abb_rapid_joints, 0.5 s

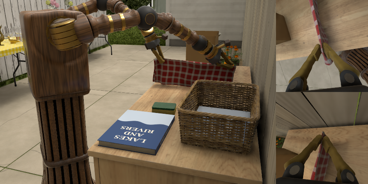R joints 104 3 2 44 118 9 114, 801 -289 958, 81 -14 -57, -54 -55 -64, 2. L joints 113 5 58 84 94 48 32, 565 -36 963, 40 -18 -90, -70 -70 -17, 2. Torso joints 391. Camera -156 -1282 1279, 40 86 -32, 90 -43 -3
T_ROB_R: MoveAbsJ [104.3,3.1,2.4,44.0,118.4,8.6,114.0], vmax, fine, tool0;
T_ROB_R: g_MoveTo 2.1;
T_ROB_L: MoveAbsJ [112.8,5.2,58.1,83.7,94.3,47.9,32.1], vmax, fine, tool0;
T_ROB_L: g_MoveTo 2.2;
Set_torso [390.9];

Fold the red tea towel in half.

T_ROB_R: MoveAbsJ [108.3,0.5,-10.8,59.0,114.3,5.3,119.8], vmax, fine, tool0;
T_ROB_R: g_MoveTo 5.2;
T_ROB_L: MoveAbsJ [111.1,-3.5,56.7,87.8,88.0,45.4,48.4], vmax, fine, tool0;
T_ROB_L: g_MoveTo 5.3;
